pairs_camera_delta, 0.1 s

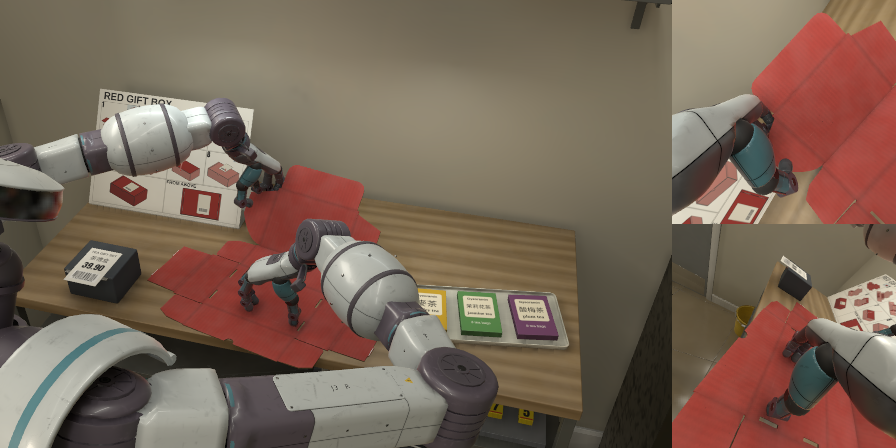R -139 185 1503, -1 79 62, -89 -28 35, 86, tips 22 4 153, 29 110 154, 6 111 154. L -191 -49 1708, -17 87 46, -67 24 -70, 28, tips 24 -26 133, 24 -95 136, 9 -54 92. Base. Camera 1057, 2 -81 -59

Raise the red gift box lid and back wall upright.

R: position x=+2 y=+15 z=+10 rotation rx=+0.0 ry=+0.3 rz=-0.2 grip=-15 thumb thumb_x=+0 thumb_y=+4 thumb_z=+0 index index_x=+0 index_y=-1 index_z=+0 middle middle_x=+0 middle_y=+0 middle_z=+0 | L: position x=-5 y=-5 z=-15 rotation rx=+0.5 ry=+9.2 rz=+5.0 grip=-4 thumb thumb_x=+0 thumb_y=+0 thumb_z=+0 index index_x=+2 index_y=+9 index_z=-3 middle middle_x=-1 middle_y=-1 middle_z=+1 | base forward=+0 left=+0 turn_left=+0.0
